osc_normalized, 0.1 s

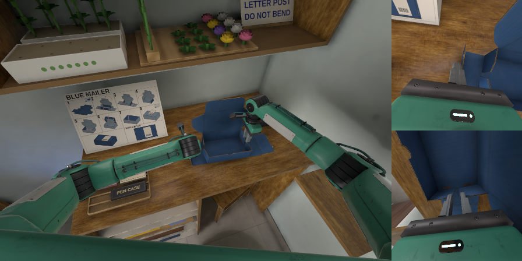R 678 -213 73, -4 -1 -100, 97 25 -4, 20. L 602 85 67, 55 16 -82, 27 -96 0, 0. Base. Camera 129 6 745, 65 4 -76, 7 -100 0

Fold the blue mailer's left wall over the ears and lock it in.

[0.001, 0.000, 0.001, 0.009, -0.020, 0.000, 0.65, 0.025, -0.038, 0.061, 0.000, 0.000, -0.014, 1.00, 0.000, 0.000, 0.000]
